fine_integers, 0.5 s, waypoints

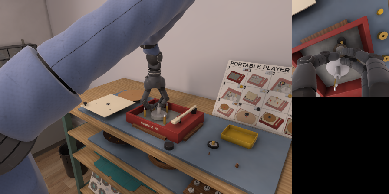R 762 -76 52, -1 0 -100, 90 -44 -1, 4, tips 0 -14 158, 15 14 160, -15 10 159. Base. Camera 29 -657 506, 69 61 -39, 65 -76 -3
76158,-7615,5250,-26587,-16601,65,373,0,-1444,15778,1517,1399,16011,-1517,959,15931,0,0,0

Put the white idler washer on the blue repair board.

76128,-7584,6291,-26585,-16610,79,98,0,-1401,15758,1517,1116,15894,-1517,910,15926,1,1,-2
